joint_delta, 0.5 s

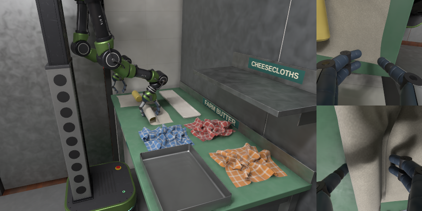R joints -16 2 68 12 -107 17, 362 -116 820, 2 0 -100, 100 -3 2, 71, tips 0 -44 146, 12 44 147, -12 44 147. L joints 21 -20 95 -13 -109 -21, 238 302 851, 6 0 -100, -100 0 -6, 29, tips 0 24 146, 12 -22 147, -12 -23 147. Torso joints 827. Base. Camera 36 -1312 1393, 28 88 -39, 95 -31 -1

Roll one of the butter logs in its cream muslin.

R498495507502499502487t500509500i500493500m500493500 L500500500500500500501t500500500i500500500m500501500 B500500500
